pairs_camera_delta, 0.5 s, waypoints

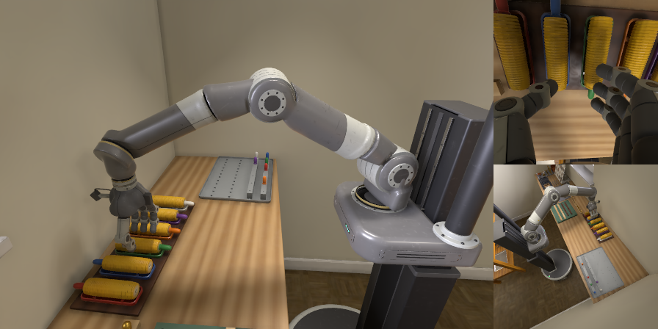R -324 208 810, -1 88 48, 12 -47 87, 54, tips 0 -40 176, 30 38 178, 0 38 178, -30 38 178. Base. Camera 660, 1 -90 -43

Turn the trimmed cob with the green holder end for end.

position x=-27 y=-3 z=+53 rotation rx=-0.1 ry=+0.0 rz=-0.9 grip=+1 thumb thumb_x=+0 thumb_y=+0 thumb_z=+0 index index_x=+0 index_y=+0 index_z=+0 middle middle_x=+0 middle_y=+0 middle_z=+0 ring ring_x=+0 ring_y=+0 ring_z=+0 | base forward=+0 left=+0 turn_left=+0.0
